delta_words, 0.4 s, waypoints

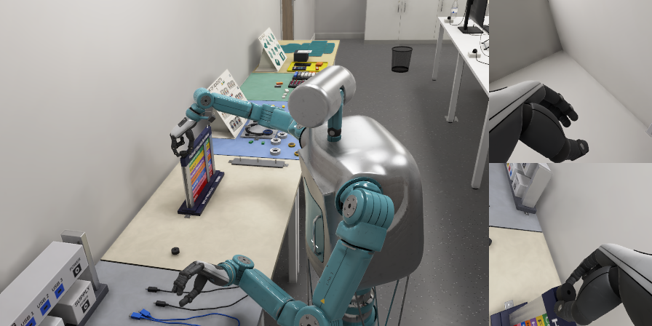R -279 734 1498, -1 100 0, -93 0 -37, 15, tips 14 27 124, 15 69 125, 6 45 63. L -206 785 801, -60 17 -78, 11 98 13, 32, tips 14 -23 125, 21 -70 125, 4 -70 125. Base. Camera 1005, -3 47 88, 100 6 0

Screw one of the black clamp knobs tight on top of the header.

R right 1 up 1 away 25 tipaway 0 open 1t500500500i500499500m500500501 L left 1 open 1t500500500i500500500m500500500 B500500500
